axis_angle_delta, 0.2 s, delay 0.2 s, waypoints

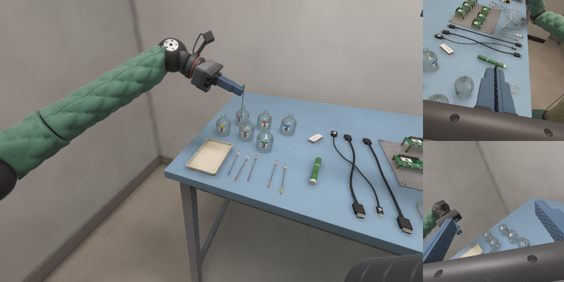R 327 -657 389, 98 16 -7, 15 -97 -18, 110. L 566 -373 216, -68 -63 -38, -68 73 0, 2. Camera 134 -50 400, 73 -40 -55, -48 -88 0

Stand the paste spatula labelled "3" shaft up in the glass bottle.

right position: 0.0 0.0 0.0; rotation: -0.69 -0.72 -0.01 0.1
left position: -0.2 -1.4 -0.1; rotation: -0.05 0.66 -0.75 0.3; gripper: 0.0
